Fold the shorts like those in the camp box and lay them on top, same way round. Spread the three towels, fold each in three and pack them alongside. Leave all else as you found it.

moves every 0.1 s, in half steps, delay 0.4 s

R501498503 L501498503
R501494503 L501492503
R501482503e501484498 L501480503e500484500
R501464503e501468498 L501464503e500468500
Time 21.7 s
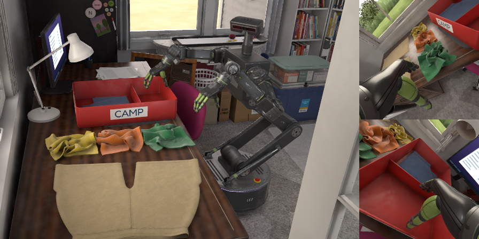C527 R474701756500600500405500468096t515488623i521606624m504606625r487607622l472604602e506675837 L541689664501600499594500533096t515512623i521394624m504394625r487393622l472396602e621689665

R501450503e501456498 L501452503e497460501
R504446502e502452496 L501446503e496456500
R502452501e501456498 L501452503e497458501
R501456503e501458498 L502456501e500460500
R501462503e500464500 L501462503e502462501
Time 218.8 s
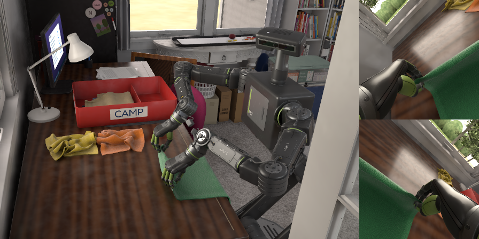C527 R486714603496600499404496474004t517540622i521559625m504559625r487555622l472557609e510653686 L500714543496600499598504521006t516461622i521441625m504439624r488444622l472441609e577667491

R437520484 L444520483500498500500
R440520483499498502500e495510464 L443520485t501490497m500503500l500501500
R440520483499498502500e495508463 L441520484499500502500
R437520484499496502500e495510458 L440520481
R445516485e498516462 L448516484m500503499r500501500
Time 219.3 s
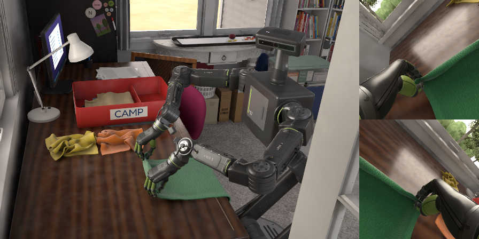C527 R469722598497600499405497470004t517540623i520559625m503559625r487554622l472556609e509657680 L485722539496600499597504522006t516461622i521441625m504439624r488444622l472441609e570669496

R458510487e500516467 L459510488t501489496i500508498l500501500
R475506493e501510478 L475504493
R492502498 Lm501504499
hold
Lr500501500
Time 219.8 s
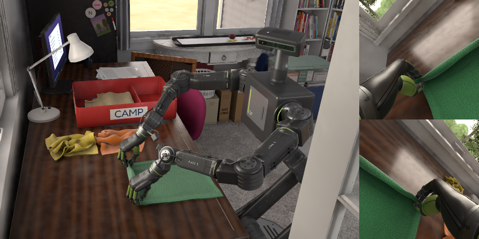C527 R451728593497600499405497468004t517540623i520559625m503559625r487554622l472556609e508661668 L468728534497600499597503522006t516461623i521441625m504440625r488444622l472442609e561671506

L502498501l500501500
R501502503t499508497i500493498m501497499r500501500l500501500 L500502500t500490497i499507498m500503499r500499500l500499500
R502508501t499500500i500498499m501501500r500505500l500505500 L502508501t500498499i500501499m500499499r500495500l500495500
R500508500t498486502i501509500m500510500r500514500l500514500 L502508501t499512501i500490500m500491500r500489500l500488500
R500506500t498482502i501512500m500512500r500518500l500512500 L500506500t499517501i500487500m500488500r500485500l500485500
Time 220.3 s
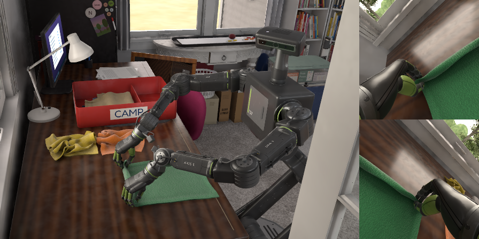C527 R448729592497600499405497468004t517540623i520559625m503559625r487554622l472556609e508661667 L465729533496600499597504522005t516461623i521441625m504440625r488445622l472443609e560672506

R498504499t498483501i501512500m500510500r501508499l501509500 L498502499t499516501l501491500
R498500499t499486500i500511500m500510500r501510499l500512500 L497500501t500514500i500489500m500490500r500490500l501488500
R498496499t500492500r500507500 L497496501t500510500r500491500
R498494499 Lt500509500
R500488500 L500490500t500506500i500499500
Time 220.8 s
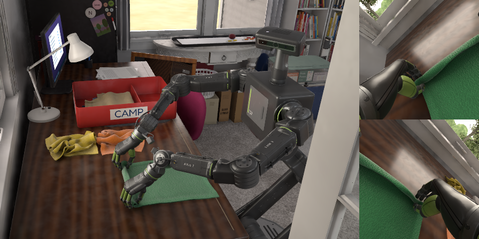C527 R448731592497600499405497468027t516527624i521568625m504569625r487569622l472568609e508662666 L465731533496600499597504523027t515473624i521431625m504431625r488433622l472431610e560673507

R502480501r500501500 L502480501t500504500r500499500
R505470504 L504468502t500500501
R508458506 L510458502t500497500r500504500l500503500
R517446506 L517446506t501491500i500503500m500501500r500506500l500505500
R527436508e500462524 L526436510t500499500i500500501m500499500r500501500l499500500
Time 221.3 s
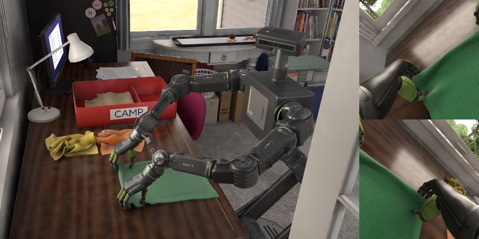C527 R447729592497600499405497468045t515517624i521577625m504577625r487577622l472579610e508662666 L464730533496600499597504523048t515486624i521423625m504423625r488422622l473421610e559672507

R537432515 L538432513t500499500i500499500m500500501r500497500l500497500
R549436518500498500500 L549436518
R543454516 L542452515
R523476508 L523476508
Lm500500499
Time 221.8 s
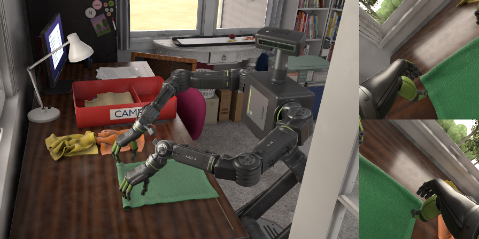C527 R450718593496600499405496468045t515516624i521577625m504577625r487577622l472579610e507656670 L467718534496600499597504523042t515481624i521425625m504423625r488427622l473424610e561667504

hold
hold
hold
hold
R504496502 L502496501
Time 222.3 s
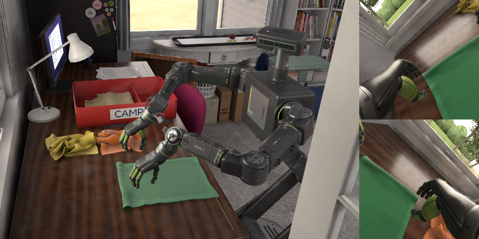C527 R458709596496600499406496467045t515516624i521577625m504577625r487577622l472579610e508650677 L475709536496600499597504523045t515483624i521423625m504423626r488423622l473421610e565664500

L502496501
hold
hold
R505510503500502500500t500498500i500503500m500503500r500503500l500503500 L503508503t500503500i500498500m500498500r500497500l500497500e497498501
R510524507 L506522505
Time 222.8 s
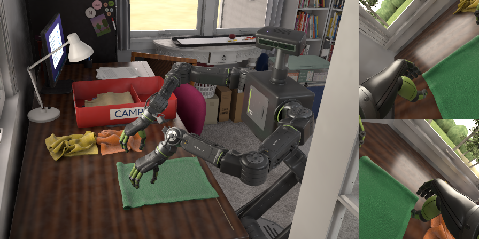C527 R458709596497600499406496467045t515516624i521577625m504577625r487577622l472579610e508650677 L475709536496600499597504523045t515483624i521423625m504423625r488423622l473421610e565664500

R513538510501504498500i500502500e500514500 L507538508499502497500r500498500
R514546513501506498500 L509550509
R517554515501506498500 L508554510501502498500
R517554515500504500500 L509554509501502498500
R514544513500504500500 L509542509500502500500
R509530509 L506528505
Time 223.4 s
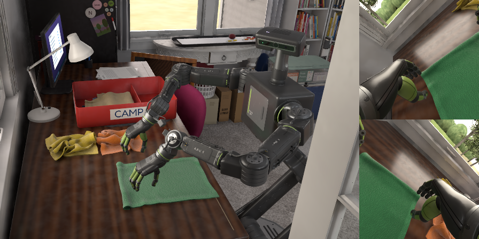C527 R460715597497600499405497470050t515515624i521579625m504580625r487580622l472582610e508653677 L476715538497600499598503522049t515485624i521421625m504421625r488420622l473418610e565666500

R505514504500502500500 L505514504
R504502502
hold
hold
hold
